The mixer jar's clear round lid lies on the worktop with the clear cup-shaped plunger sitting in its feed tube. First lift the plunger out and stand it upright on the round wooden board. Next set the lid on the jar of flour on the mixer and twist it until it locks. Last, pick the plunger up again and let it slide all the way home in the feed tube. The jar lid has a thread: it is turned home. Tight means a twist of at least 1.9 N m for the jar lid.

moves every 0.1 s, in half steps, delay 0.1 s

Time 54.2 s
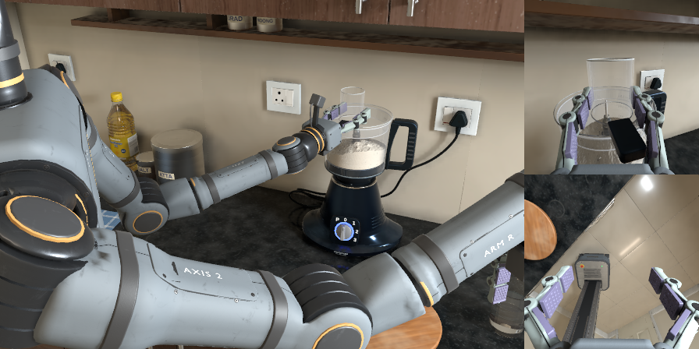C526 R583626386500600500533500406106e512597362 L547607546568485572573500431055e435627474

L501532507497524501500
L501532507497524501500
L502532505497522501500
L502532505497522501500
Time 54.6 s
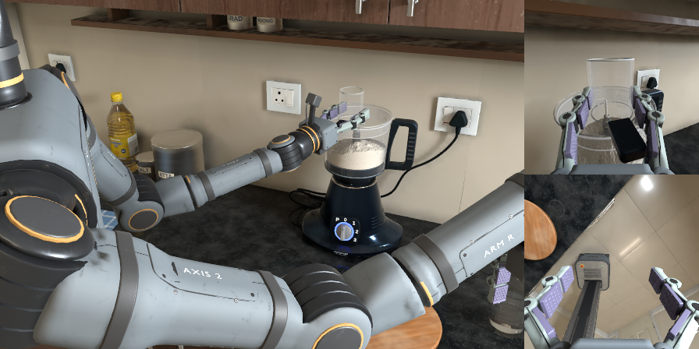C526 R583626386500600500533500406106e512597362 L547607546573485567568500427055e432626477

hold
hold
hold
L504532505497514501500
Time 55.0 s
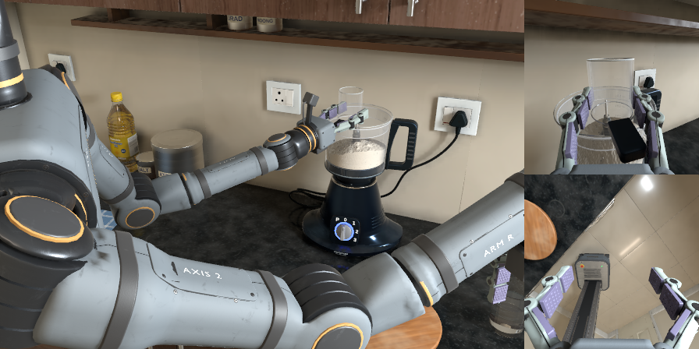C526 R583626386500600500533500406106e512597362 L546607546575485565566501425055e431626478

hold
hold
hold
hold
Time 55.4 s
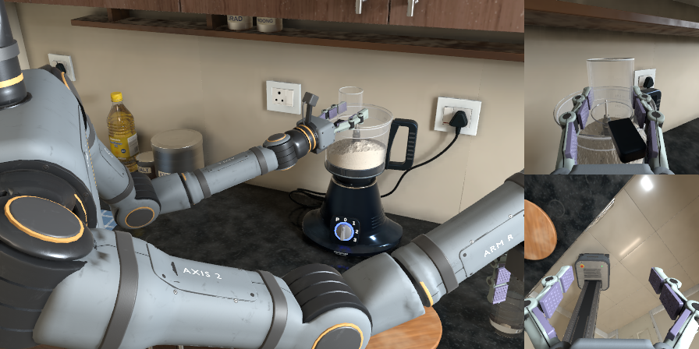C526 R583626386500600500533500406106e512597362 L546607546575485565565501424055e431626478

hold
hold
hold
hold
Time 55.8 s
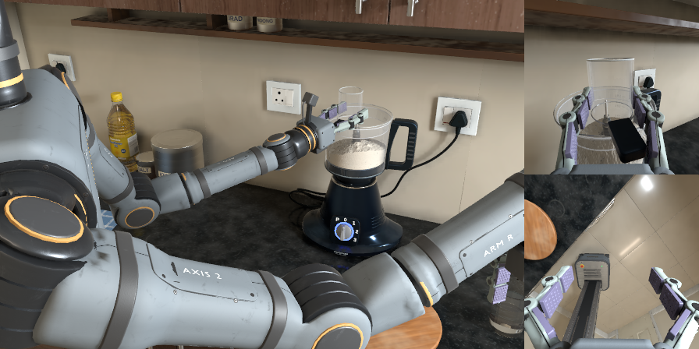C526 R583626386500600500533500406106e512597362 L546607546575485565565501424055e431626478

hold
hold
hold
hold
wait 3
